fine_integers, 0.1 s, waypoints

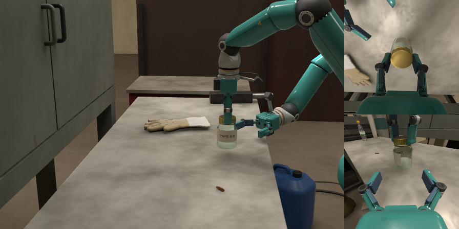R 463 282 62, -2 100 -9, 100 2 0, 96. L 466 371 125, 0 0 -100, -72 69 0, 52. Camera -503 1338 524, 76 -58 -27, -61 -79 -1
46271,28232,6203,-12549,-12846,-11499,9597,46628,37059,12506,-12302,28874,18,5234

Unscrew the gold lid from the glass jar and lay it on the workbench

46185,29295,5869,-12601,-12820,-11560,9600,46407,32600,12571,-10774,29485,19,4296
